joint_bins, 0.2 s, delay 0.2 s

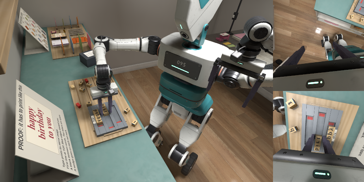R joints 92 47 -89 100 -89 92 -11, 472 -228 53, 0 0 -100, 90 -44 0, 38. L joints 151 57 -101 111 -42 115 -119, 280 265 335, 0 0 -100, 0 -100 0, 128. Torso joints 269. Base. Camera 928 330 779, -61 -48 -63, -64 76 5

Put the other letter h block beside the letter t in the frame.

129 153 133 151 131 132 74 81 128 128 128 128 128 128 128 255 128 128 128 128
